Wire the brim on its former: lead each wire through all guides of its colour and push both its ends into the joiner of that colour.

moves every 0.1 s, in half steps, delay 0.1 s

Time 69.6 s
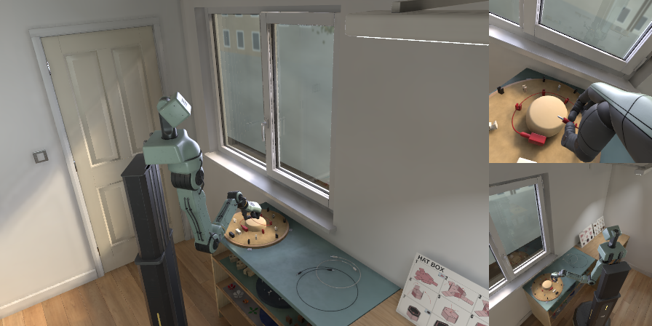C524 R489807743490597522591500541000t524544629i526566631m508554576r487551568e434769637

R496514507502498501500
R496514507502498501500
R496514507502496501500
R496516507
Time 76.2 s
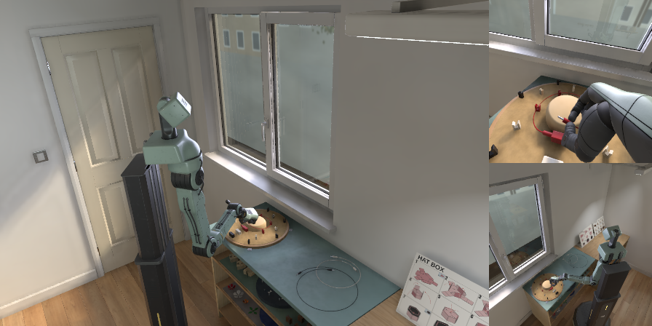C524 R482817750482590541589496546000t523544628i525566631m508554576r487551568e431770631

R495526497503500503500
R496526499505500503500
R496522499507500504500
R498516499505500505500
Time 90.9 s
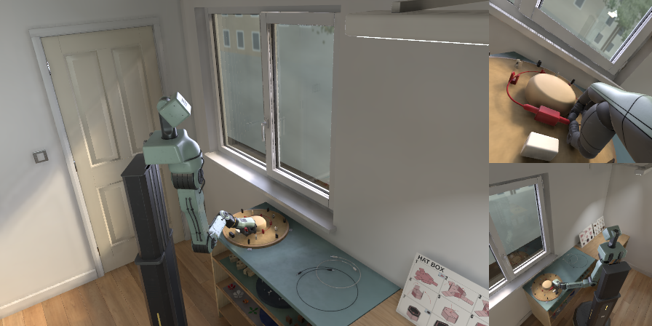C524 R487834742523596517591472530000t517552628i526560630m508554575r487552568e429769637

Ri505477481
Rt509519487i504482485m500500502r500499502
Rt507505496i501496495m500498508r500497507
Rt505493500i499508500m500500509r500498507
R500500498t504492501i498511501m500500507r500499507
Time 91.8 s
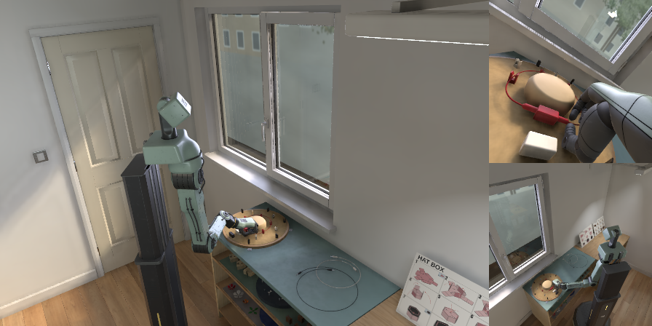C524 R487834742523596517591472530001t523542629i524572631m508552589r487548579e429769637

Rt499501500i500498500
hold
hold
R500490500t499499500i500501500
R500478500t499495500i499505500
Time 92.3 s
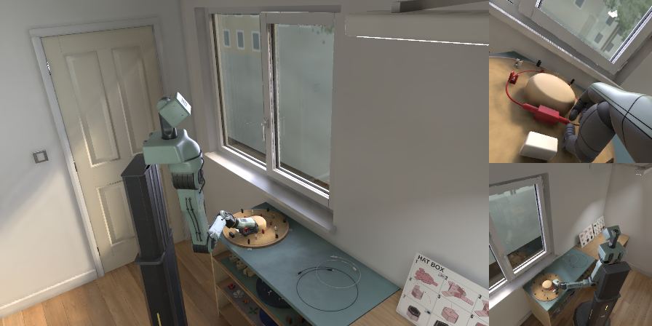C524 R487833742523596517591473530001t523542629i524570631m508552589r487548580e429769637

R502462500
R505450497
R519448487
R537456474498502500500
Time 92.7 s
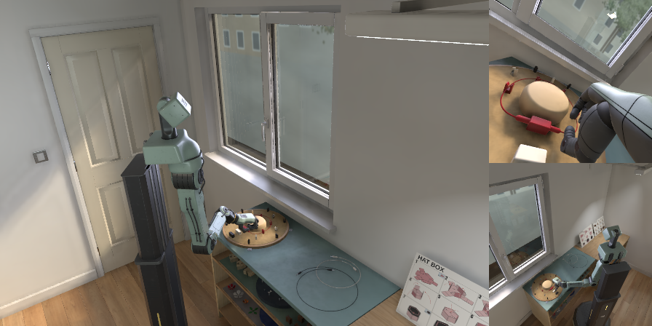C524 R488824741523596517591472530008t522537629i524575631m508552589r487548580e429770635

R558466461499504502500
R574476451499504502500
R581478445497502503500
R581478445496502501500
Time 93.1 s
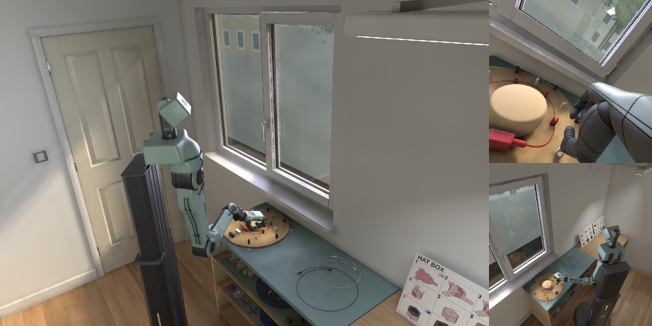C524 R502818731522596516593475528008t522537629i524575631m508553589r487548580e430770631

R581480445498504500500
R581480445498504500500
R581478445498504500500
R582478447496504501500
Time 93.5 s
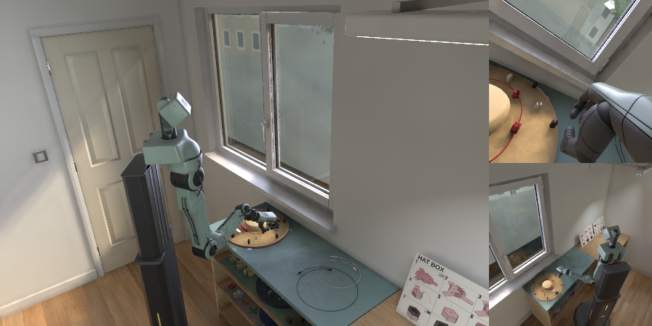C524 R520813719520597514593477527008t522537629i524575631m508553589r487548580e432770628

R582480447496504501500
R581478445498504500500
R581478445499504502500
R581478445497504503500
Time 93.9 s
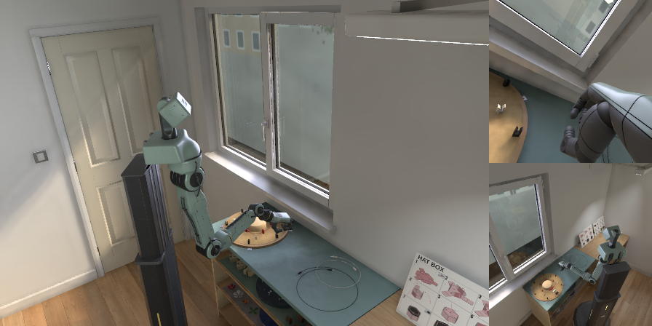C524 R538808706519598511594479525008t522537629i524575631m508553589r487548580e436770629

R581478445
R581478445496502501500
R582478447496504501500
R582478447498504500500
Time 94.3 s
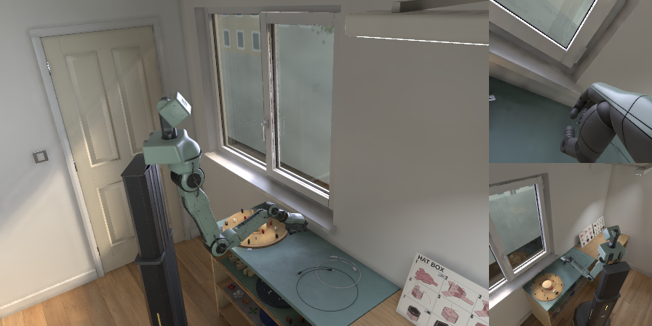C524 R555803694517598509595481524008t522537629i524575631m508553589r487548580e445768631

R579480445499504502500
R581478443497504503500
R581478445
R581478445498504500500
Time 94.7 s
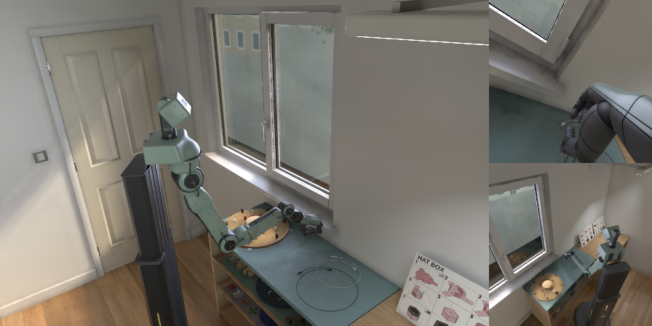C524 R573799681515599507596484522008t522537629i524575631m508553589r487548580e457765633

R579478445497504503500
R582478447
R581478445498504500500
R581478445496504501500
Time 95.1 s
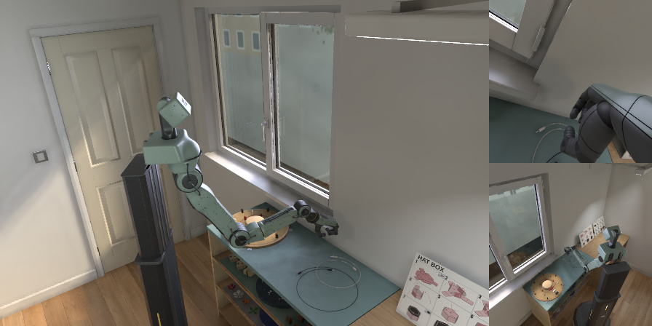C524 R591794669513599505597486520008t522537629i524575631m508553589r487548580e472758632

R579478445496504501500
R579478445498504500500
R578478448499502502500
R572480451499502502500
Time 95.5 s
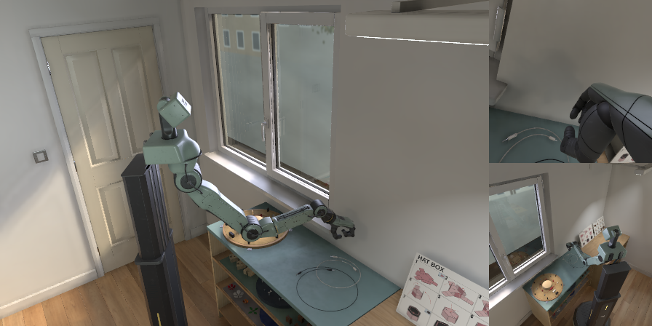C524 R609790656511599503598488517008t522537629i524575631m508553589r487548580e488749630

R556484461
R534490477498502499500
R516494490
hold
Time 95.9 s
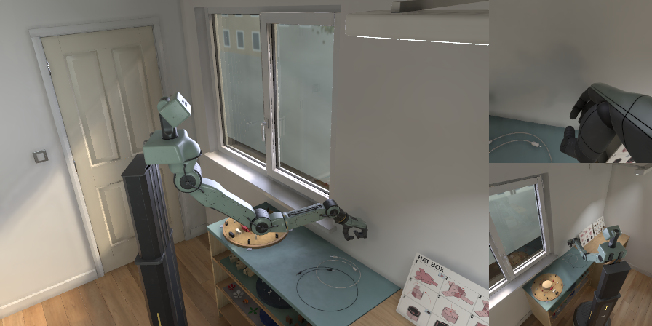C524 R620787649510599502598490517008t522537629i524575631m508553589r487548580e499738627

hold
hold
hold
R500506500
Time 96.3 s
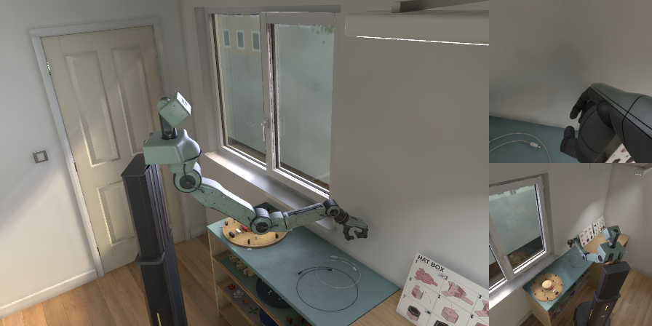C524 R620787649511599502598489516008t522537629i524575631m508553589r487548580e500738627

R498518500e500516500
R498530500e500532500
R500540500e500540500
R502546501e500540500
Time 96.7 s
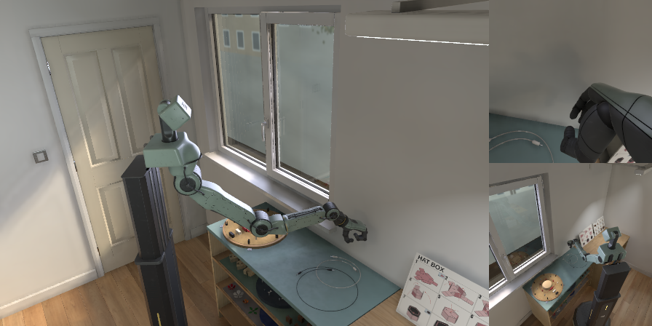C524 R619792649511599501598489516008t522537629i524575631m508553589r487548580e499741627

R500548500e500540500
R500542500e500540500
R500538500e500540500
R500538500e500540500
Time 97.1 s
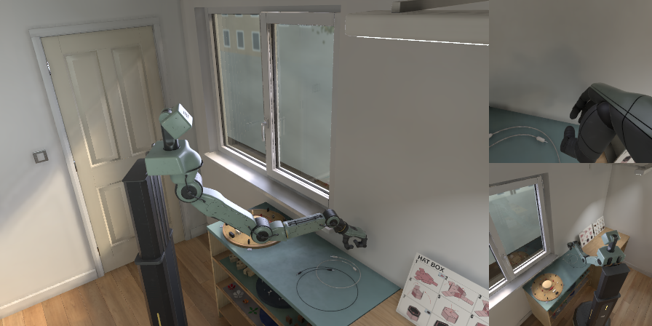C524 R620802649511599502598489516008t522537629i524575631m508553589r487548580e499750627

R500540500e500540500
R500542500e500540500
R500540500e500540500
R498540500e500540500
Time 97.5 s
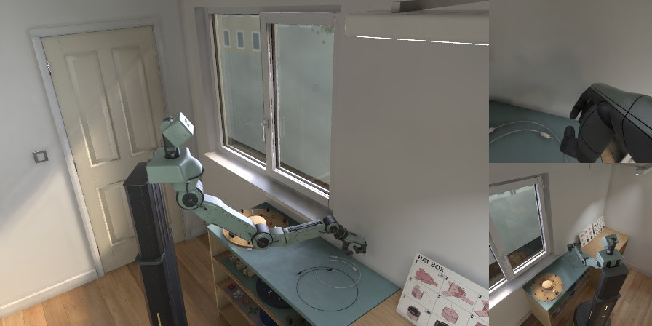C524 R620811649511599502598489516008t522537629i524575631m508553589r487548580e499759627

R498536500e500538500
R500534500e500538500
R500536500e502538500
R500538500e500538500
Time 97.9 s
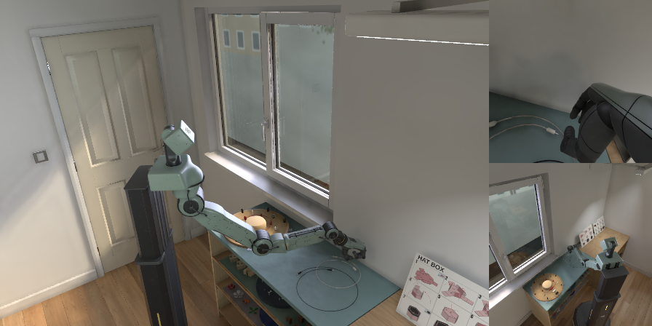C524 R620818649511599502598489516008t522537629i524575631m508553589r487548580e499768627

R500536500e500538500
R500536500e500538500
R500530500e502538500
R500520500e502532500
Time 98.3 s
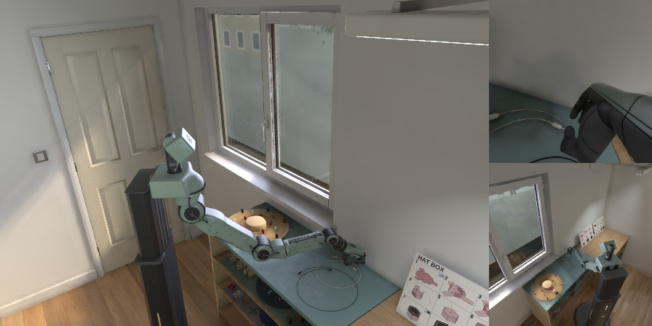C524 R620828649511599502598489516008t522537629i524575631m508553589r487548580e499776627

hold
hold
hold
hold
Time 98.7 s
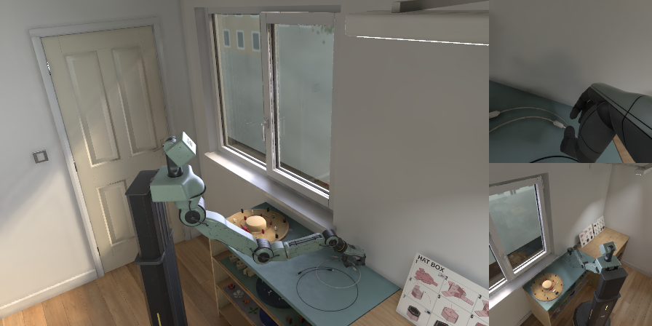C524 R620829649511599502598489516008t522537629i524575631m508553589r487548580e499780627

hold
R503514505
R507524513500498500500
R510532516500496502500
R511536518500496502500
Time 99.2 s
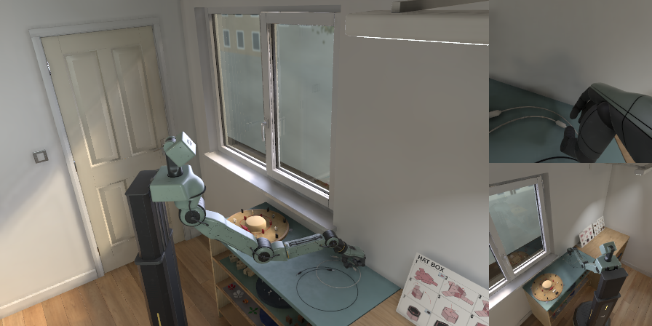C524 R620831650511599502598489517008t522537629i524575631m508553589r487548580e500779628

R507534511
R503528503
R500522500
R500514500
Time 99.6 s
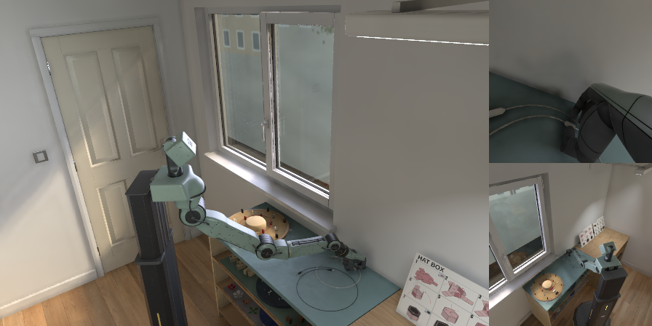C524 R622839653509600502598491519008t522537629i524575631m508553589r487548580e503776629

R500510500
hold
Rt501500501
R500508500
Rt501501501i500498500
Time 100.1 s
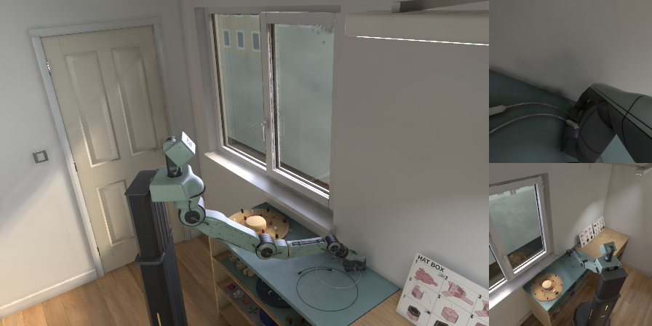C524 R622840653510600502598490519008t522537628i524575631m508553589r487548580e504775629

Rt501504501i501495500
Ri501495500
Rt500503501i501495500
Rt500502501i501495500
Ri500495500
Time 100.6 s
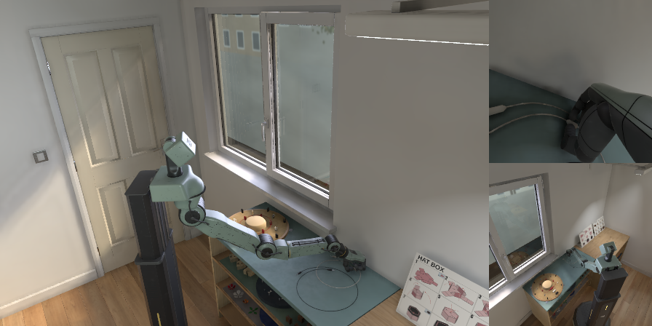C524 R622840653510600502598490519001t522541628i525570631m508553589r487548580e504775629

Rt500503501i500495500
Rt500499500i500499499
Rt501501499i501498498m500500498r500500498
Rt501502499i501497498m500499496r500500496
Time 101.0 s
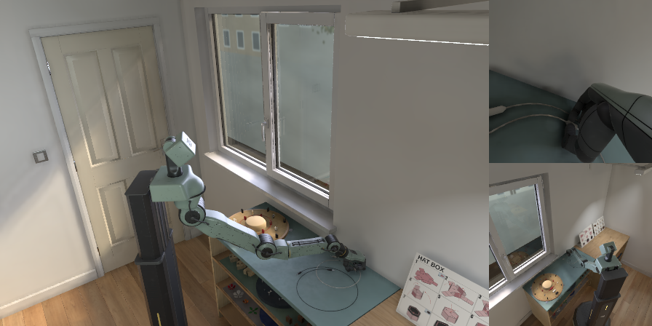C524 R622840653510599502598490519000t522542629i525566631m508553589r487548580e504775629

Rt500503500
Rm500500496r500500496
Ri500497499m500500496r500500497
Rm500500496r500500497
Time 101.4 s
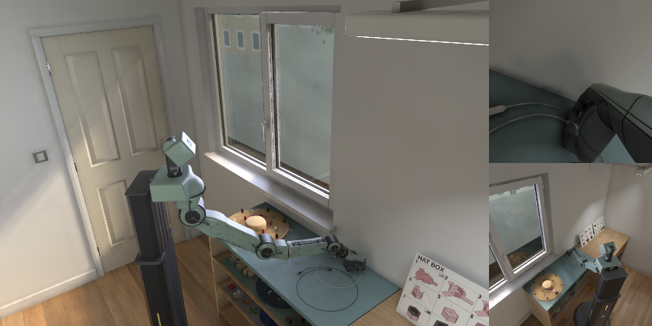C524 R622840653510599502598490519000t522542628i525566630m508552585r487548575e504775629

Rm500500496r500501497
hold
R500500500t501503499m500501497r500501498
R500492500
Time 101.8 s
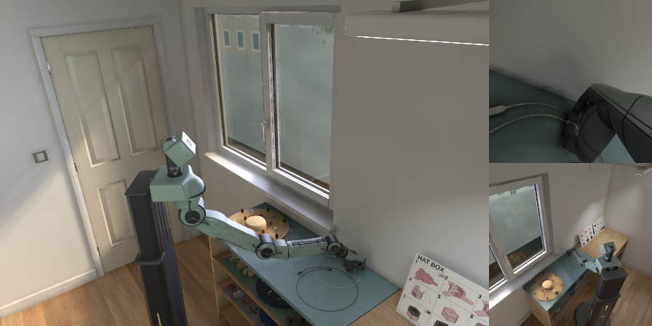C524 R622840653510599502598490519000t522542628i525565631m508552580r487549571e504775629

Ri501496498r500501498
hold
R498498499
hold
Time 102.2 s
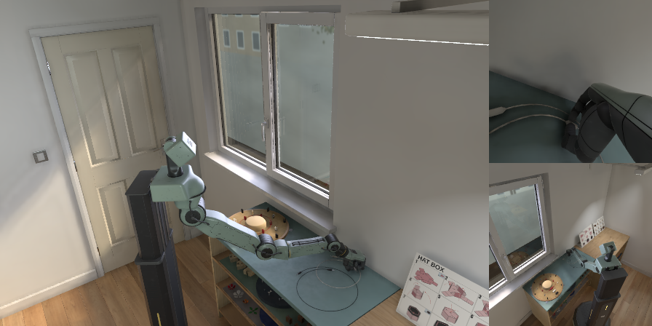C524 R622839653510600502598490519000t522542628i525565631m508553578r487550569e503776629

hold
R497492497t501505498i501495497r500500501
R492484494t501510496i502490495m500500501
R485476491t502515493i503486492
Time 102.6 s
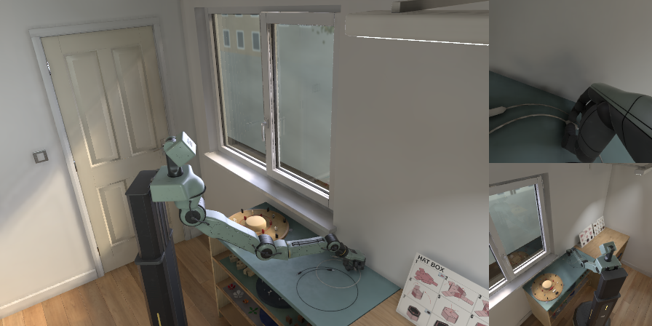C524 R622838653510600502598490519000t522543628i525565631m508553578r487551569e503776629

R483472490t502515493i502485491m500501499r500501499
R485474489t502516492i503484490m500501498
R490482492500498500500m500501498r500501498
R495490497
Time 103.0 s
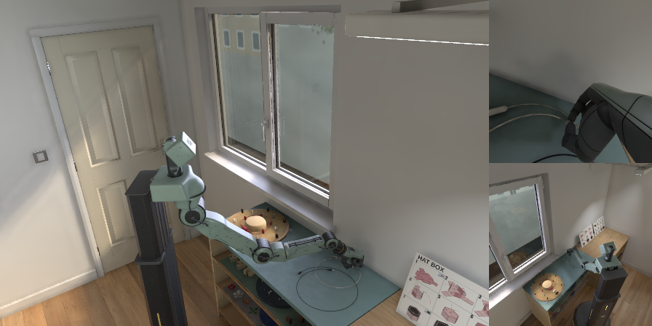C524 R619833651510599502598490519000t523544628i525565631m508554578r487551569e499781628

hold
hold
hold
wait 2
R500494500
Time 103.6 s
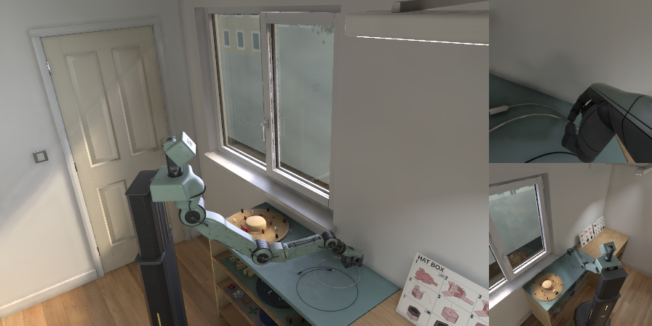C524 R618832650510599502598490520000t523544628i526565631m508554577r487552568e498782627

R500482500e500484500
R500470500e500468500
R500460500e500460500
R498452499e500462500
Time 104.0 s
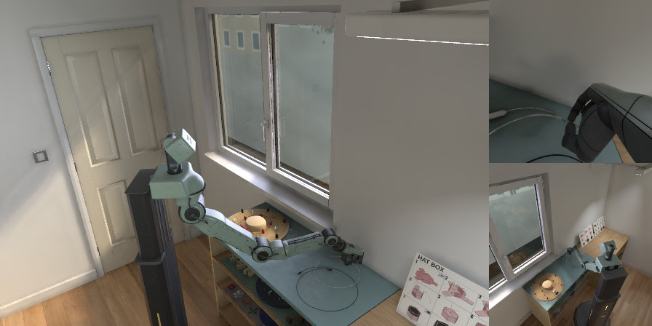C524 R618827650510599502598490520000t523544628i526565631m508554577r487552568e498778627

R500452500e500462500
R500462500e500462500
R500464500e500462500
R500462500e500462500
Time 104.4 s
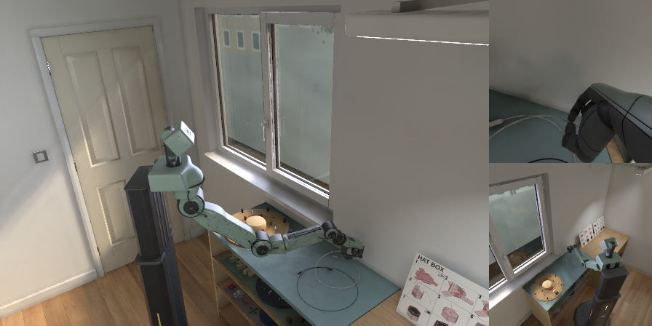C524 R618818650510599502598490520000t523544628i526565631m508554577r487552568e498770627

R500462500e500462500
R500462500e500462500
R500464500e498462500
R500462500e498462500
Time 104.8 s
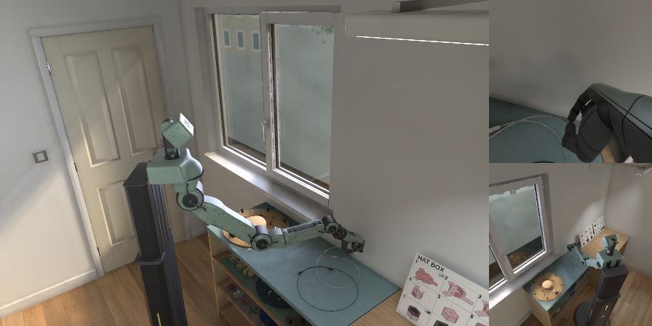C524 R618808650510599502598490520000t523544628i526565631m508554577r487552568e498761627

R498464500e498462500
R500460500e500460500
R500462500e500460500
R500460500e500460500
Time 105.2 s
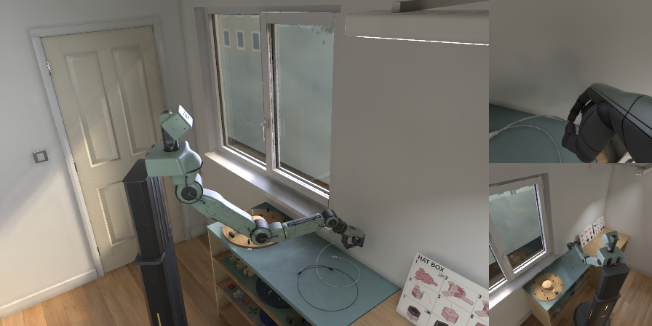C524 R618800650510599502598490520000t523544628i526565631m508554577r487552568e498753627

R500462500e500460500
R500460500e500460500
R500466500e500462500
R500478500e498466500
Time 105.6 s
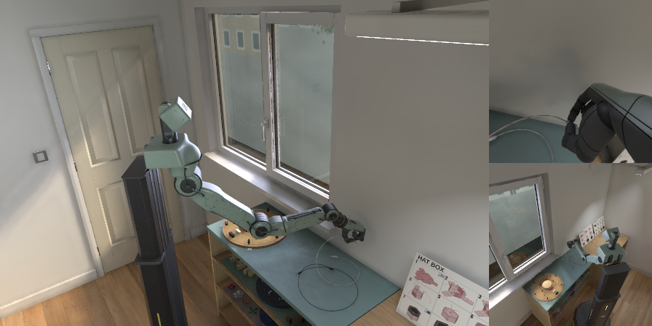C524 R618791650510599502598490520000t523544628i526565631m508554577r487552568e498744627

R500490500e498480500
hold
hold
R500498500
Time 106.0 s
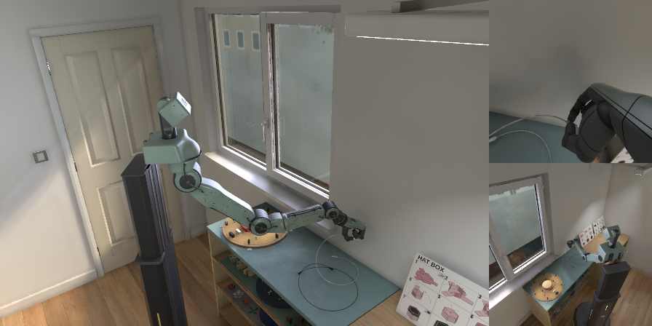C524 R618789650510599502598490520000t523544628i526565631m508554577r487552568e498739627

hold
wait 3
R500492500
R498482500498500499500
R494470501496500499500
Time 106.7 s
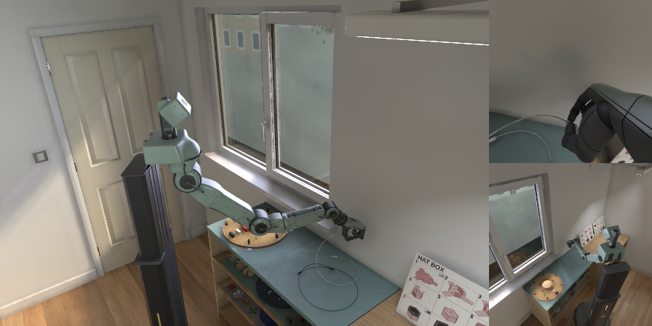C524 R618789650510599502598490520000t523544628i526565631m508554577r487552568e498739627

R492458500496498499500
R492442500493498498500
R490432502491498498500
R488426503489496499500
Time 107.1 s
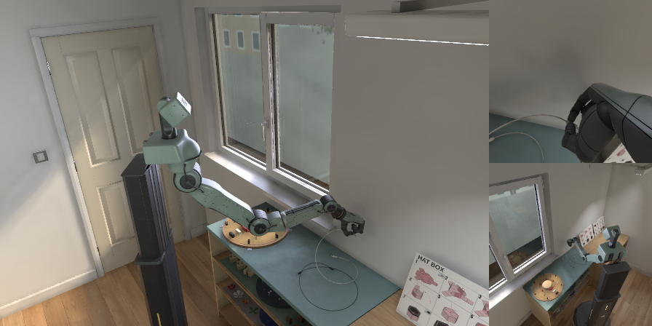C524 R616780650512599498597489521000t523544628i526565631m508554577r487552568e497740628

R488424503489496499500
R490424502491496498500
R490424502491496498500
R488424503489496499500
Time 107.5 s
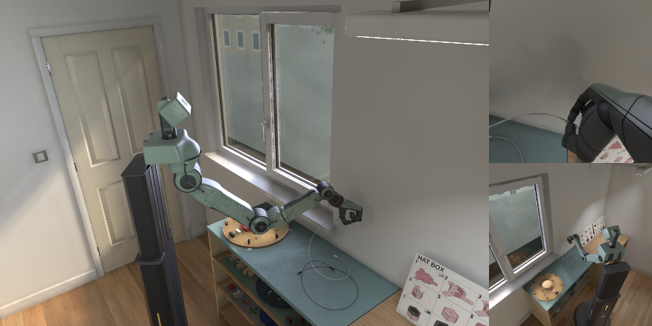C524 R614765650514599492596488524000t523544628i526565631m508554577r487552568e498739630

R488424501489498499500
R490424502491498498500
R490426502491496498500
R488426503489496499500
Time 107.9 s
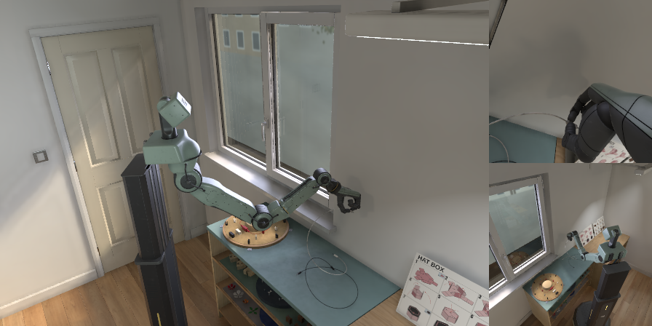C524 R612748651516598485596488527000t523544628i526565631m508554577r487552568e501735632

R488426503489496499500
R488426503489498499500
R490424500491498498500
R490424500491496496500
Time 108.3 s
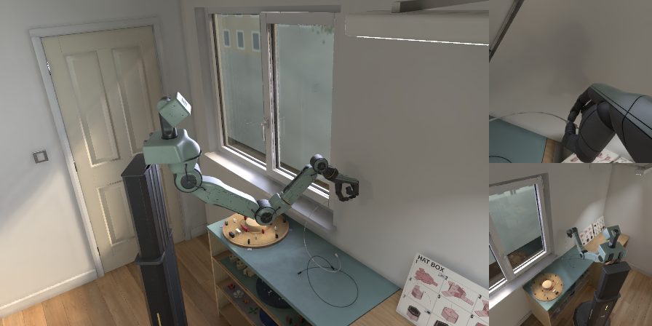C524 R609730651519596478594489531000t523544628i526565631m508554577r487552567e505730635

R488426503489496497500
R488426503489496499500
R488426503491498498500
R490426500491498498500
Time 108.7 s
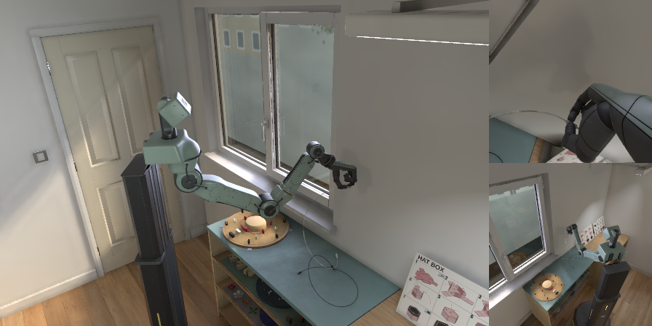C524 R607713651522593471593489534000t523544628i526565631m508554577r487552567e509723639

R488426501489496499500
R488426503489496499500
R488426503491498496500
R488426503491498496500
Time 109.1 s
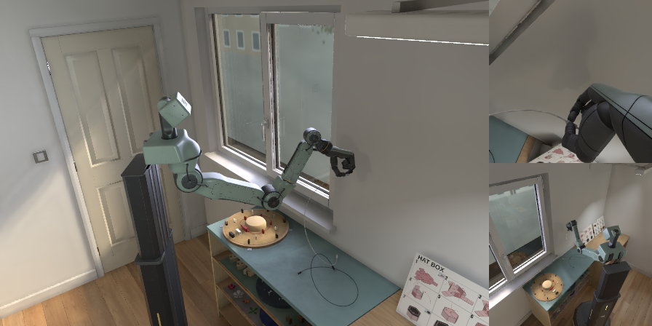C524 R604697651524590465592490537000t523544628i526565631m508554577r487552567e513714642

R490430500491496498500
R492440502491496498500
R494452501493498498500
R494466501496500499500
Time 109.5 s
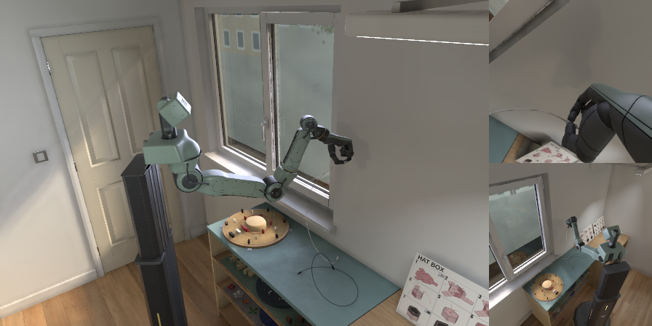C524 R602683651527588460591490540000t523544628i526565631m508554577r487552567e517704645

R496480499
R498490499498500500500
hold
hold
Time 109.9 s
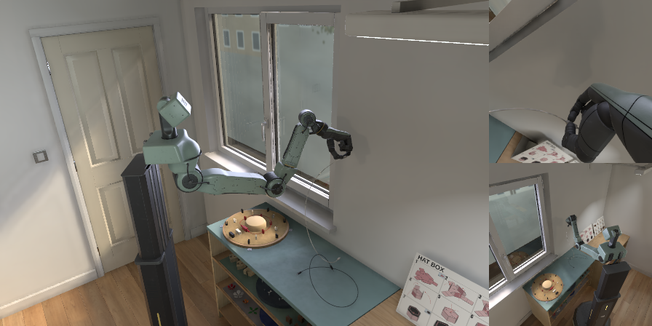C524 R601676652528586458591491541000t523544628i526565631m508554577r487552567e518701646

hold
hold
hold
hold
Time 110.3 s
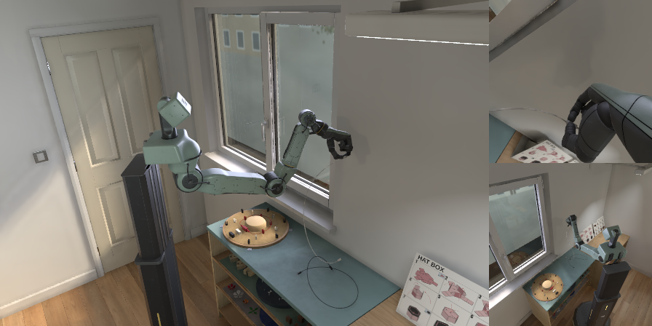C524 R601676651528586457591491541000t523544628i526565631m508554577r487552568e518701647

hold
hold
Rt503516492m500500499
hold
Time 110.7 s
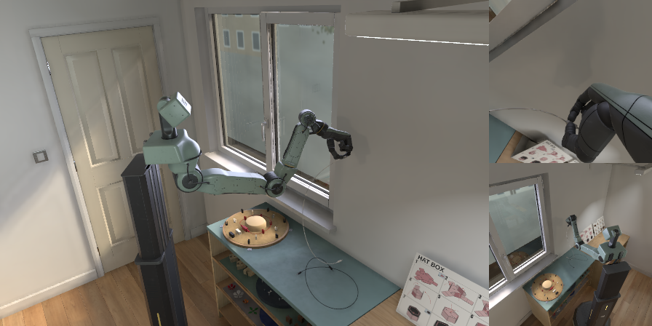C524 R601676651528586457591491541000t523544628i526565631m508554577r487552567e518701647

hold
hold
hold
hold
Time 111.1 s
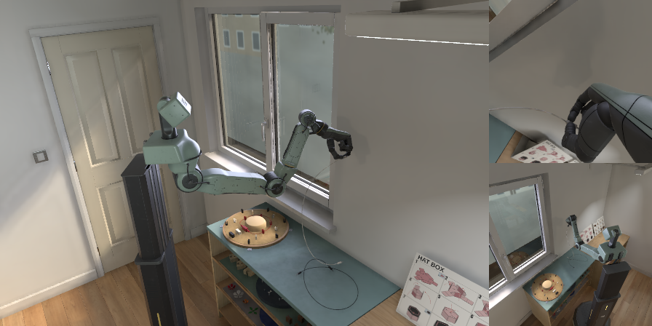C524 R601676651528586457591491541000t523544628i526565631m508554576r487552568e518701647

hold
hold
hold
hold
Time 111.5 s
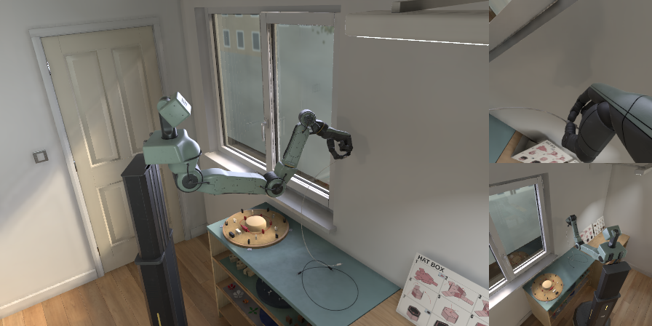C524 R601676651528586457591491541000t523544628i526565631m508554576r487552568e518701647

hold
hold
hold
hold
